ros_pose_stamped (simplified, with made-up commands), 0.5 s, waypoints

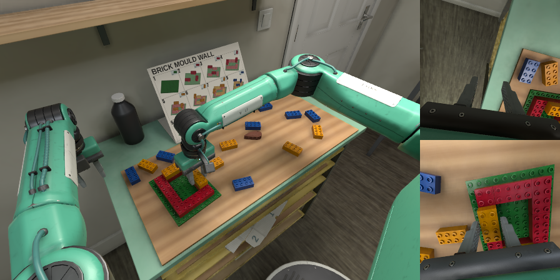R 594 60 54, 0 0 -100, 18 98 0, 38. L 795 288 110, 0 1 -100, -17 -98 -1, 44. Camera 287 315 600, 50 -52 -70, -74 -67 -4
right_pose: {position: {x: 0.5944, y: 0.0602, z: 0.0543}, orientation: {x: -0.089, y: -0.996, z: -0.002, w: 0.001}}
right_gripper: {position: 0.0384}
left_pose: {position: {x: 0.7946, y: 0.2879, z: 0.1101}, orientation: {x: -0.996, y: 0.087, z: 0.000, w: 0.003}}
left_gripper: {position: 0.0443}

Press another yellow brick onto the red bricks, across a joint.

right_pose: {position: {x: 0.5936, y: 0.0594, z: 0.0642}, orientation: {x: -0.089, y: -0.996, z: 0.000, w: 0.005}}
right_gripper: {position: 0.0443}
left_pose: {position: {x: 0.7945, y: 0.2790, z: 0.1065}, orientation: {x: -0.998, y: 0.065, z: 0.000, w: 0.002}}
